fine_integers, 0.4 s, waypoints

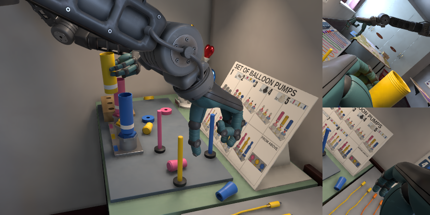R 464 -487 1014, 0 -1 -100, 97 26 0, 59, tips 15 10 124, 24 84 125, 6 84 125, -10 40 66. L 326 1 1046, -93 -31 -20, -31 95 -2, 38, tips 15 -20 124, 23 -73 125, 6 -73 125, -10 -42 56. Base. Camera 246 -913 1285, 25 89 -38, 96 -27 -1
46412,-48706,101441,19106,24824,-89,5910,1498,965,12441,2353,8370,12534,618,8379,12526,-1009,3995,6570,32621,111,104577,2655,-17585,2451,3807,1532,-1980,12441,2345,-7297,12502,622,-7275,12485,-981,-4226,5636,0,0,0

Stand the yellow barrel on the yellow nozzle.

46434,-48771,101452,19102,24827,-95,5936,1469,942,12444,2349,8372,12532,614,8378,12523,-1007,3995,6580,36147,2478,96232,2614,-17325,2347,2346,1838,-5485,11317,2164,-5437,12018,560,-5527,11888,-976,-4145,5690,-10,1,-1
